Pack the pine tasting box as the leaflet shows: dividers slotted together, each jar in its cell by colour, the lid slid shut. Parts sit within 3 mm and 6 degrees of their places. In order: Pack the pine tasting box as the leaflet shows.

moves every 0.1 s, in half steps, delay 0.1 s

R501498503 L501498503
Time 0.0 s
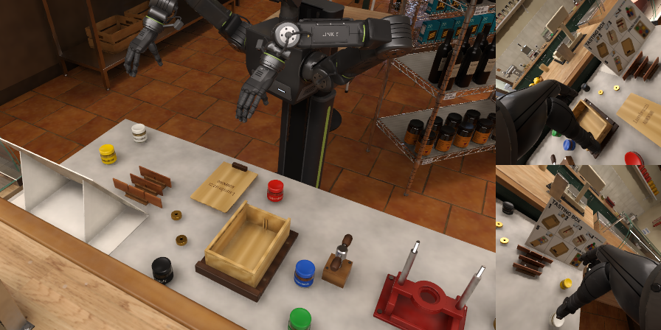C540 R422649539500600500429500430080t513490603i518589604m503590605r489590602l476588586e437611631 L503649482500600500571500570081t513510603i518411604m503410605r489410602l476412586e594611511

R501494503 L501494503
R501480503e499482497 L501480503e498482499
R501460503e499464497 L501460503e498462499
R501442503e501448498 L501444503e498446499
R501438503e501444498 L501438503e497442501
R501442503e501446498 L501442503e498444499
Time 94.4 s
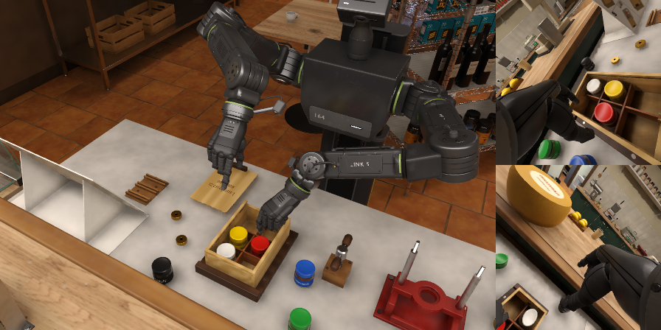C540 R494648406498600494464494407042t513501605i513577607m505536563r492533556l482533550e485607502 L521698425497600500587503549035t512493605i512428606m505463562r492466555l482467549e618634420

R577588400488480503500t500499500i500504498m501500500 L645428466
R588590411488480503500i500503498m500500501 L645430466500500496500e652478530
R598590422488480503500i500502499m499500500 L644430468e654486542
R605590432486480503500i500503499e554572430 L642430467e646498549
R604596440487482501500i500504498e553578436 L642428467e641512558
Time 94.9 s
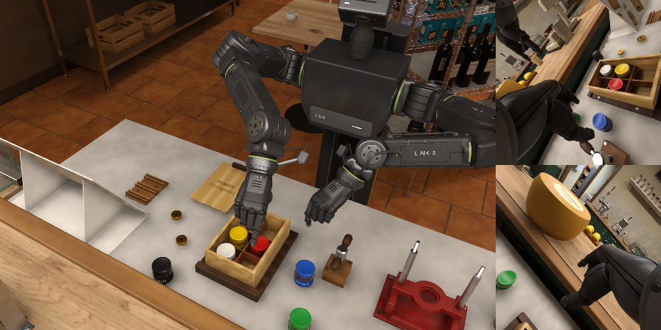C540 R508664388497599488476488404042t513502605i513577607m505536563r492534555l482533550e493615489 L547685419497600500587502549035t512493605i512428606m505463562r492466555l482467550e643630424

R601606447488484502500t500504500i500503499e546598439 L642428467
R586618456491486501500t500518499i500489501m500500498r500500498l500500498e537618444 L643428465
R571630465491488501500t501531496i501474499m500500497e529634453 L642430467
R551634476t500494500i500507498m500500501r500500501l500500501e519642471 L638432467500500496500
R534634486494494499500i499516497 L630436471
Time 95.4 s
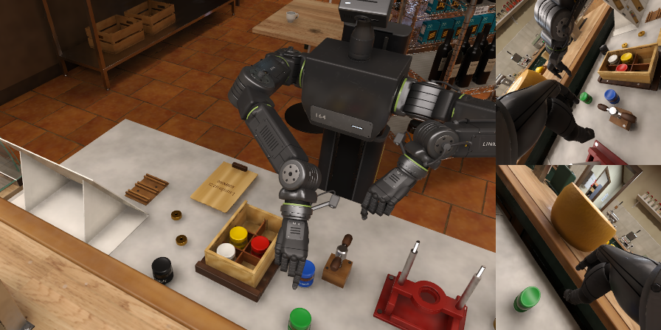C540 R527686377497598482487482403018t513519604i513562608m505536561r492534554l482533548e502635477 L576670411498600500587502549035t512493605i512428606m505463562r492466555l482467550e670635438

R518620494t499497501i499505498e515624491 L615442475
R509604499i499492498e517608496 L598452479
R502578501t500505499i500497498e515586500 L574464484
R498554504t500493499i500507498e513560501 L550472489
R498530504t500486500i500513499e507532503 L528484495
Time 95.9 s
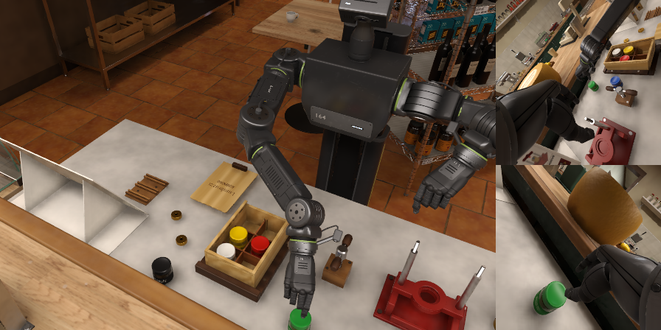C540 R532709374498598480489480403021t512516605i512564606m505536563r492534556l482533550e505658475 L598659406499600500587501549035t512493605i512428606m505463562r492466555l482467550e682642448

hold
Rt500493500
hold
R500498504
hold
hold
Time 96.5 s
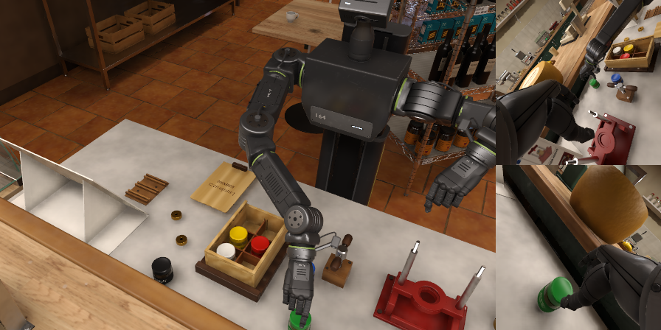C540 R532713374498598479489479403042t512501605i512576605m505536563r492534556l482533550e505662475 L602658405499600500587501549035t512493605i512428606m505463562r492466555l482467550e683643449

hold
hold
R498496506 L498498506
hold
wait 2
L498498504
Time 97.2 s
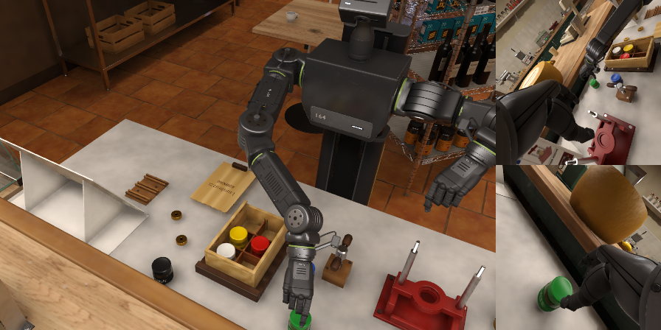C540 R532713375498598479489479403042t512501605i512576605m505536563r492534556l482533550e505662475 L602658405500600500587500549035t512493605i512428606m505463562r492466555l482467550e683643449

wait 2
R499510506e504514502
R501524509e506528502
R501540509e509538504
R501548509
R501544507
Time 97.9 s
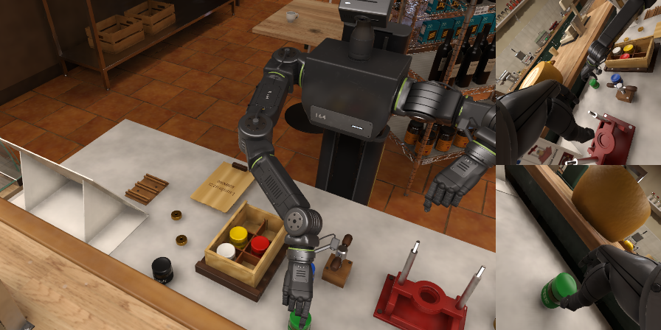C540 R532718376498598479489479403042t512501605i512577605m505536563r492534556l482533550e505666476 L602658405500600500587500549035t512493605i512428606m505463562r492466555l482467550e682643449

R500534504500500500500
R500520504
hold
R500502504
Rt500502500i500497500
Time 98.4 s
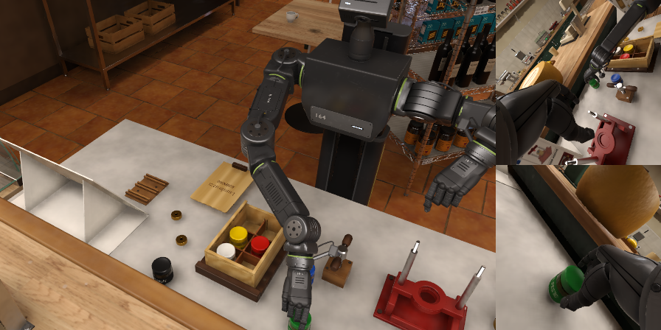C540 R532723376498598479489479403042t512501605i512577605m505536563r492534556l482533550e507669476 L602658405500600500587500549035t512493605i512428606m505463562r492466555l482467550e682643449

Rt500508500i500492500
Rt500511500i500488500
Rt500510500i500490500
Rt500498500i500499500
Rt501503500i501495500m500500499r500500499l500500499
Rt501508499i501490499m500500497r500500497l501500498
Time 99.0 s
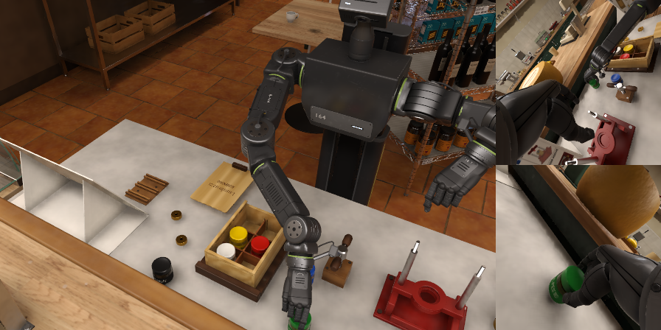C540 R532723376498598479489479403033t512507605i512570605m505536563r492534556l482533550e507669476 L602658405500600500587500549035t512493605i512428606m505463562r492466555l482467550e682643449

Rt501511499i502488499
Ri501489499m500500497l501500498
Rt501513499i501486498m500500497r500500498l500500498
Rr500500498
Rm500500497r500500498l500500498
hold
Rm501500498r500500498l501501498
Rm501500498r500500498
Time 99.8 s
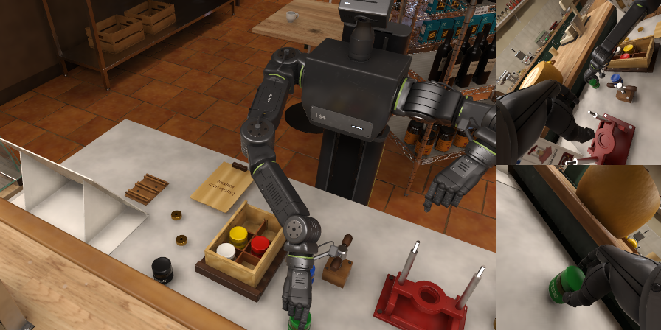C540 R532723376498598480489479403031t513508604i512567605m505537556r492534550l482533545e507669476 L602658405500600500587500549035t512493605i512428606m505463562r492466555l482467550e682643449

R498490504
R498476504m500501498r500501498l500500498
R498452504
R498422506500498500500
R484402523500494500500
R460400553500486500500
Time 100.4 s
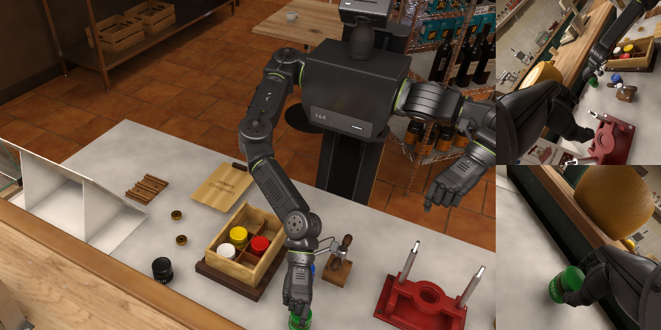C540 R532718376498598479490479403031t513508605i512567605m506538553r492535548l482534543e505666476 L602658405500600500587500549035t512493605i512428606m505463562r492466555l482467550e682643449

R437410582500478500500t500514499i501488499r499501499l500501500 L498498504
R419428603501472498500
R410442614501468498500
R409452618501466498500
R409460616503466499500
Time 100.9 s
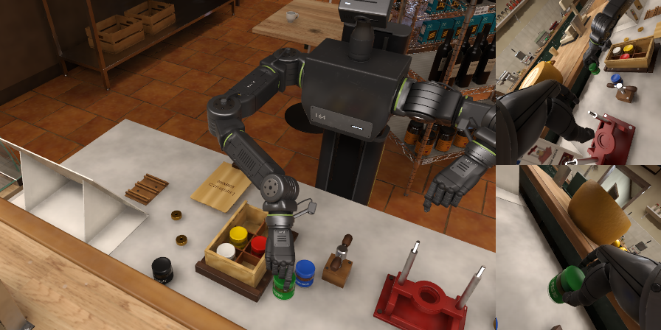C540 R520701390500598479503479402031t513509605i512568605m506538553r491535547l482535543e481656488 L602658405499600500587500549035t512493605i512428606m505463562r492466555l482467550e682643449

R413466613503468499500
R423482600503472499500
R439500581501478498500
R459518554501484498500
R478528532
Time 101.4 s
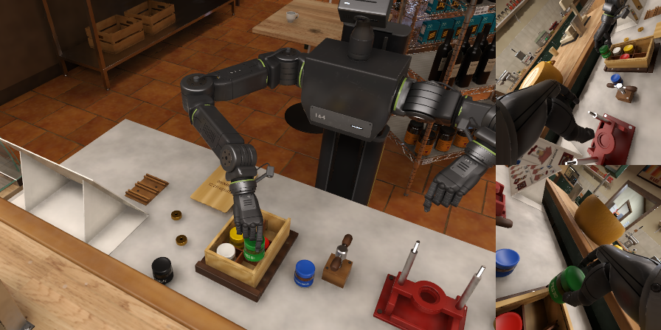C540 R504695411505598479523479405031t513509605i512568605m506538553r491536547l482535543e463653509 L602657405499600500587501549035t512493605i512428606m505463562r492466555l482467550e683643449

R490526513
R498516506502498501500
hold
hold
hold
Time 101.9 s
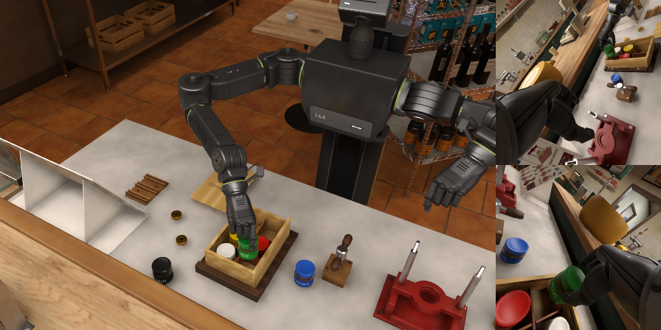C540 R501700414506598480527480406031t513509605i512568605m506538553r491536547l482535543e461655513 L602658405500600500587500549035t512493605i512428606m505463562r492466555l482467550e683643449

R501512503
R501530503
R501556503
R499572502
R498576504
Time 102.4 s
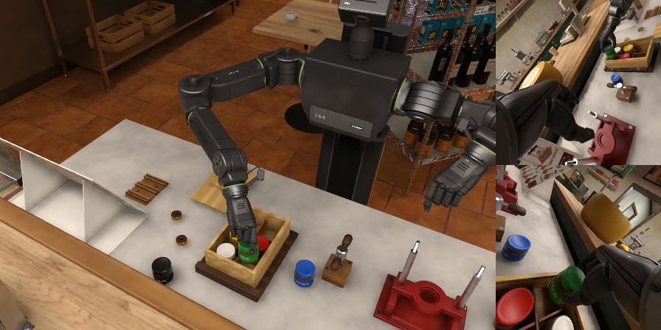C540 R501704414506598481527480406031t513509605i512568605m506538553r491536547l482535543e462656513 L602658405500600500587500549035t512493605i512428606m505463562r492466555l482467550e683643449

R498570504500500500500
R498558504
R501548503
R501536503
R501524503
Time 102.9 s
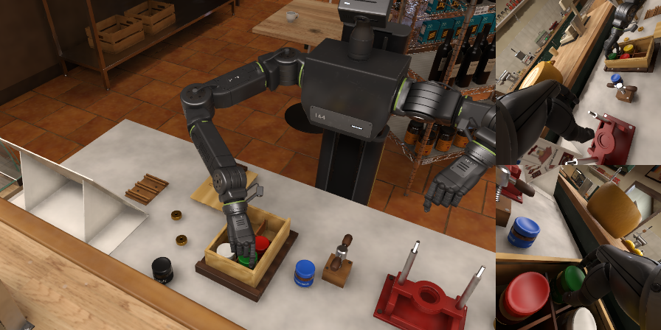C540 R501719414506598481527480406031t513509605i512568605m506538553r491536547l482535543e463664512 L602658405500600500587500549035t512493605i512428606m505463562r492466555l482467550e683643449

R500514504
hold
hold
hold
Rt499510499i501490499
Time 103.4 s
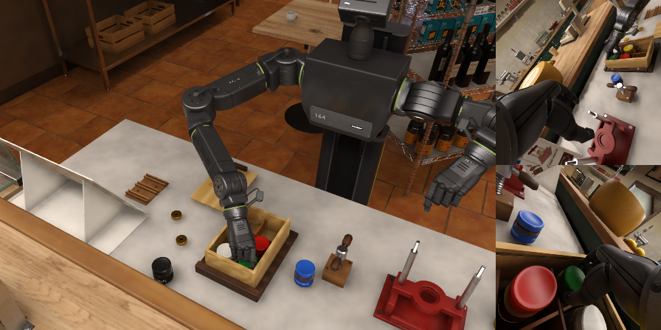C540 R501722414506598481528480406031t513509605i512568605m506538553r491536547l482535543e463665512 L602658405500600500587500549035t512493605i512428606m505463562r492466555l482467550e683643449

Rt500503500i501497500
Rt500499500i500501500
Rt500499500i500501500
Rt500498500i499501500
R500492504i500501500
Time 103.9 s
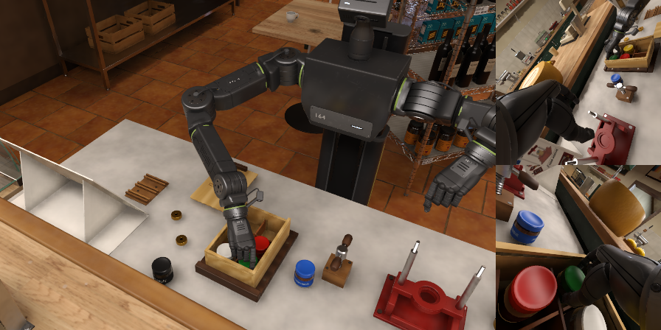C540 R501722414506598481527480406034t513507605i512570605m506538553r491536547l482535543e463665512 L602658405500600500587500549035t512493605i512428606m505463562r492466555l482467550e683643449

R499482508
R496464514
R495446517
R485422515500504500500t500501500m500499504r500498502l500498502
R470408509500510500500m500500505r500499505l500498505
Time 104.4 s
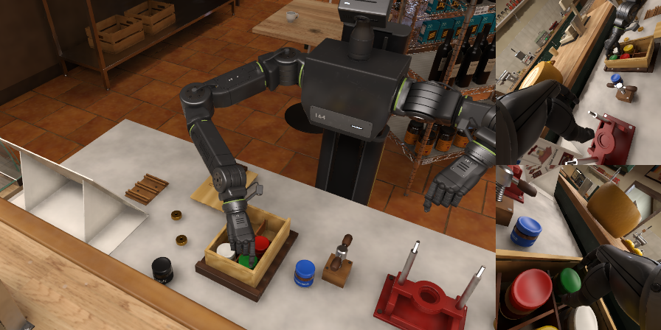C540 R500714416505598481527480406035t513506605i512571605m506537554r491535547l482534543e461662514 L602658405500600500587500549035t512493605i512428606m505463562r492466555l482467550e683643449

R435424500500526500500m500500505l500499503
R394452494500542500500t500497500i500504500m500500505r500500502l501500502
R365480490500556500500t500495500i500506500m500499504r500500502l501500501
R351494488500562500500
R347504487499564502500l500500501
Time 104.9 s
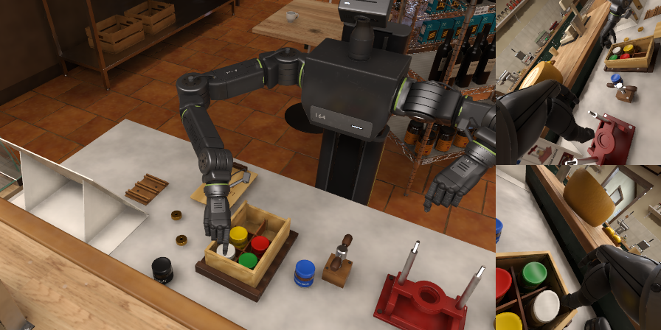C540 R480704415500598480500480402041t513503605i512576606m506536561r491534553l482533547e459657518 L602658405500600500587500549035t512493605i512428606m505463562r492466555l482467550e683643449

R349506488499562502500m499500501r500500502l500500501
R353510487497560501500l500500501
R365516490497556501500r500500502l500500501
R388526492499548502500l500500501
R417534495498536504500l501500501
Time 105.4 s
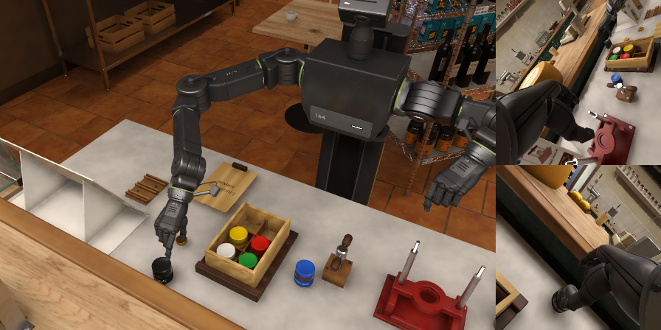C540 R454706412494598481464480409042t513501605i512577605m505536562r491534555l482533549e460659517 L602658405500600500587500549035t512493605i512428606m505463562r492466555l482467550e683643449

R451538497498522504500
R477536499
R493524501
hold
R501504503
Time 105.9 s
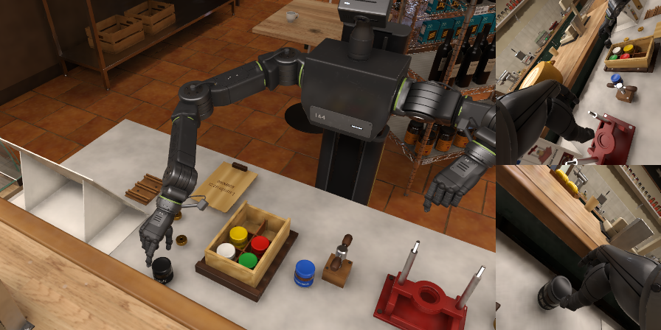C540 R445713411490598482453479414042t513501605i512577605m505536562r491534555l482533550e461662514 L602658405500600500587500549035t512493605i512428606m505463562r492466555l482467550e683643449

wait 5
R502498501
hold
hold
hold
R501512503
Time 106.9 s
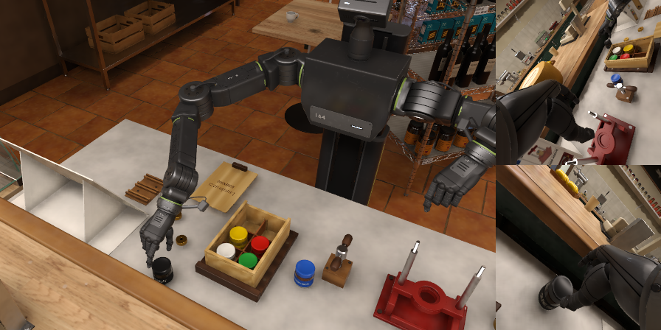C540 R445713411490598482453479414042t513501605i512577605m505536562r491534555l482533550e462663514 L602658405500600500587500549035t512493605i512428606m505463562r492466555l482467550e683643449

R501524503
R501540503
R501546503501500498500
R500544504
R500534504
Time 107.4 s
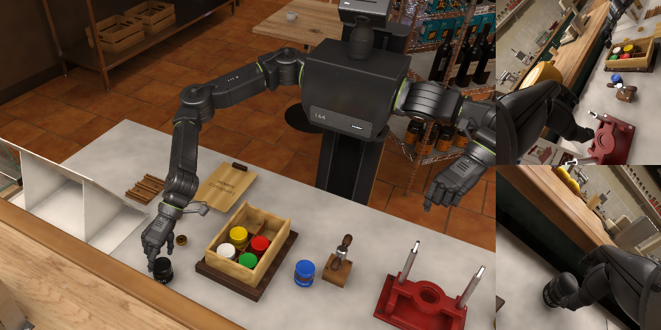C540 R445718411490598482453479414042t513501605i512577605m505536562r491534555l482533550e462665514 L602658405500600500587500549035t512493605i512428606m505463562r492466555l482467550e683643449

R500522504
hold
hold
Rt500502500i500498500
Rt500507500i500492500
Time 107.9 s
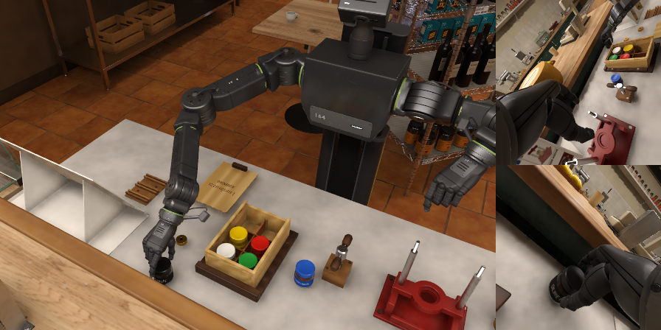C540 R445723411491598482453480414042t513501605i512577605m505536562r491534555l482533550e463667513 L602658405500600500587500549035t512493605i512428606m505463562r492466555l482467550e683643449

Rt500511500i500489500
Rt500510500i500489500
Rt499500500i501500500
Rt500501500i500496500
Rt501507499i501491499m501500498r500500498l500500498
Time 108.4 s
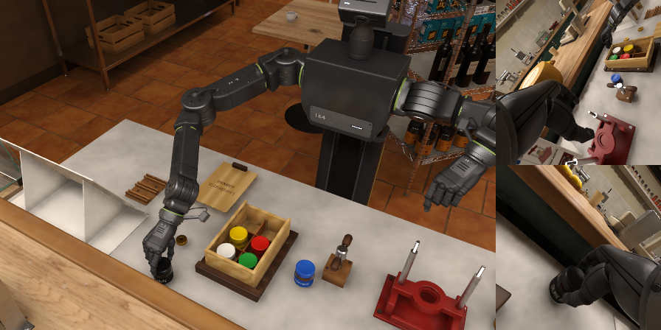C540 R445723411491598482453480414033t512507605i513570606m505536562r491534555l482533550e463667513 L602658405500600500587500549035t512493605i512428606m505463562r492466555l482467550e683643449

Rt501511499i501488498m501500497
Ri501489499r500500498
Rt501514499i501487499m500500497r500500498l501500498
Rr500500498
Rm500500497r500500498l501501498
Ri501487498r500500498l500500498
hold
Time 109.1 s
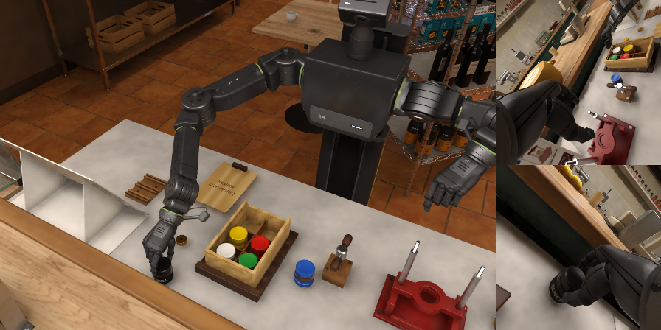C540 R445723411491598482453480414031t513508605i513568606m506536556r492534551l483533545e463667513 L602658405500600500587500549035t512493605i512428606m505463562r492466555l482467550e683643449

Rm500500497r500500498l500500498
Re501488494
Re499470487
Rm500501499r500501498l500501499e500454480
Re501448477
Re505442474
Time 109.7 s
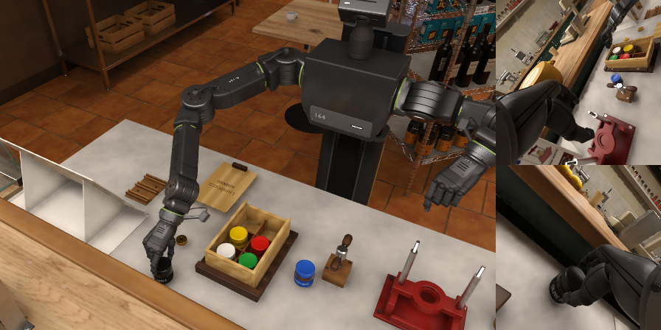C540 R445723411490598482453480414031t513508605i513568605m506537553r492535548l482534543e463661511 L602657405500600500587500549035t512493605i512428606m505463562r492466555l482467550e683643449

Re508440475
Re512442472
Re513456471
hold
hold
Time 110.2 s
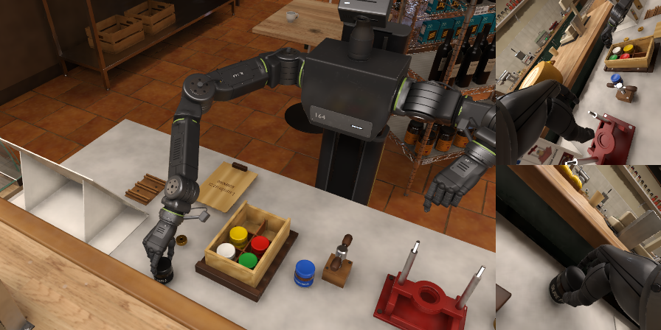C540 R445723411491598482453479414031t513508605i513567605m506537553r492535548l482534543e465651507 L602658405500600500587500549035t512493605i512428606m505463562r492466555l482467550e683643449

hold
hold
R499482502e498498506
R501460503e493490510
R502426501502504496500e493470512
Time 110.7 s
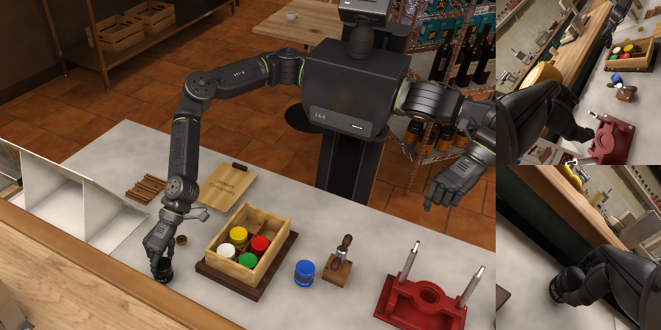C540 R445722411491598482453480414031t513508605i513567605m506537553r492535548l482534543e464650507 L602658405500600500587500549035t512493605i512428606m505463562r492466555l482467550e683643449

R506402502502510490500
R514404502504524476500
R525424502504540460500
R532452503502552449500
R534470502499560445500
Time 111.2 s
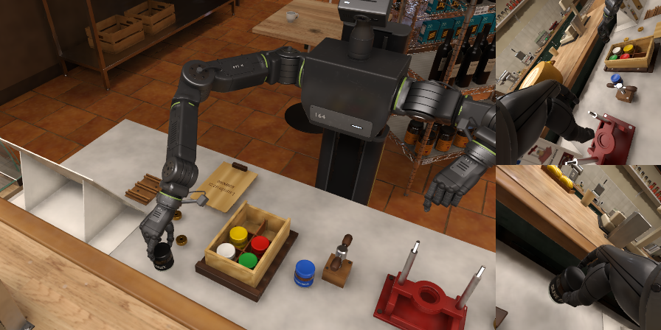C540 R447707411499599484442486419031t513508605i513567605m506537553r492535548l482534543e463643509 L602657405500600500587500549035t512493605i512428606m505463562r492466555l482467550e683643449

R535484504496566444500
R535488504495568446500
R536490507494570447500
R535490509495572450500
R537492509499574452500
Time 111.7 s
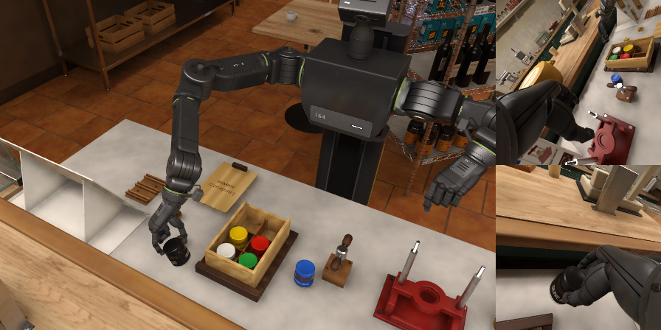C540 R455703411528593475413514453031t513508605i513567605m506537553r492535548l482534543e464642507 L602658405500600500587500549035t512493605i512428606m505463562r492466555l482467550e683643449

R537492511501574452500
R538492512503574453500e509494489
R536490513503572453500e508494486
R536490513504568456500e509490489
R535490515504564460500e508486491
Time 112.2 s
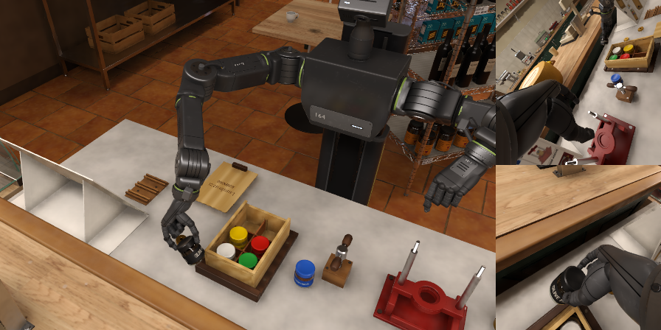C540 R463702412540581457410544501031t513508605i513567605m506537553r492535548l482534543e466641506 L602658405500600500587500549035t512493605i512428606m505463562r492466555l482467550e683643449

R535490515506560466500
R532490516507558468500
R530492515509554473500
R530492515508550475500
R529492514511546479500
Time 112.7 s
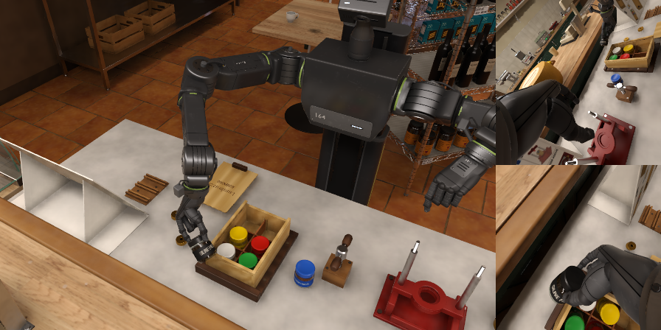C540 R470700414537573443433563538031t513508605i513568605m506537553r492535548l482534543e467638505 L602658405500600500587500549035t512493605i512428606m505463562r492466555l482467550e683643449

R528492516511544479500
R526490515512542477500
R526492515512540477500e510492487
R525492517512540477500e511482489
R525492517511540479500e513474490
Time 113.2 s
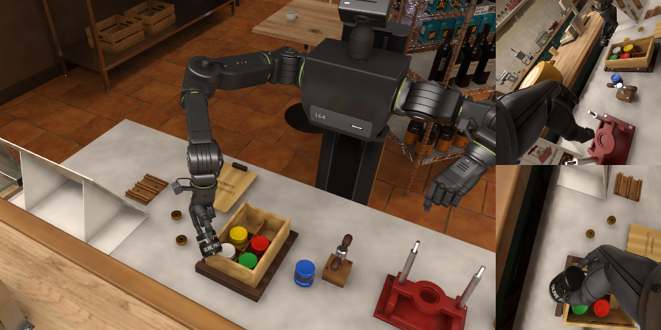C540 R475699417529573438459568560031t513509605i513568605m506537553r492535548l482534543e468637503 L602658405500600500587500549035t512493605i512428606m505463562r492466555l482467550e683643449

R527490518511542479500e510480491
R529490519511542479500e506488496
R533488520513544479500e505490498
R536486524515548480500e504488500
R539484525518550479500e511476494
